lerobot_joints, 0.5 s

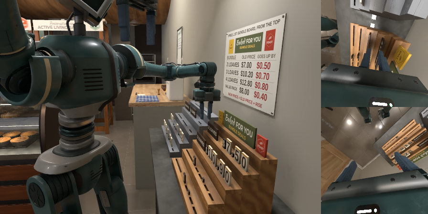R joints 144 29 -97 104 -39 98 -104, 301 -81 1343, 0 0 -100, 0 100 0, 110. L joints 54 77 -53 117 84 -96 -22, 376 358 1046, 0 0 -100, 87 49 0, 22. Torso joints 492. Base. Camera 571 -542 1288, -41 89 -22, 91 42 0
{"right_j1.pos": 144.3, "right_j2.pos": 29.4, "right_j3.pos": -97.0, "right_j4.pos": 104.2, "right_j5.pos": -39.3, "right_j6.pos": 98.0, "right_j7.pos": -104.4, "right_grip.pos": 100, "left_j1.pos": 54.2, "left_j2.pos": 76.5, "left_j3.pos": -52.6, "left_j4.pos": 117.4, "left_j5.pos": 84.2, "left_j6.pos": -95.5, "left_j7.pos": -22.5, "left_grip.pos": 20, "t1.pos": 492.3, "forward.pos": 0.0, "left.pos": 0.0, "turn_left.pos": 0.0}

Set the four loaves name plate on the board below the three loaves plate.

{"right_j1.pos": 144.3, "right_j2.pos": 29.4, "right_j3.pos": -97.0, "right_j4.pos": 104.2, "right_j5.pos": -39.3, "right_j6.pos": 98.0, "right_j7.pos": -104.4, "right_grip.pos": 100, "left_j1.pos": 48.2, "left_j2.pos": 99.2, "left_j3.pos": -54.1, "left_j4.pos": 114.5, "left_j5.pos": 93.4, "left_j6.pos": -82.6, "left_j7.pos": -43.3, "left_grip.pos": 20, "t1.pos": 492.3, "forward.pos": 0.0, "left.pos": 0.0, "turn_left.pos": 0.0}
